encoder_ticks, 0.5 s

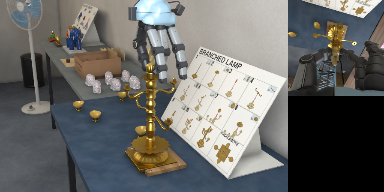R joints -1 25 -3 111 2 44 78, 661 -16 287, 0 0 -100, 16 -99 0, 22, tips 0 -25 175, 30 95 176, 0 21 177, -30 94 176. Torso joints 573. Base. Camera 293 -820 522, 37 86 -34, 92 -39 1
2034,2333,2010,3314,2068,2544,2933,22,0,-25,175,30,95,176,0,21,177,-30,94,176,573,0,0,2048

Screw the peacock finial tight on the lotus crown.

1926,2340,1877,3315,2152,2550,3473,7,0,-15,172,30,95,176,0,7,172,-30,95,176,574,0,0,2048
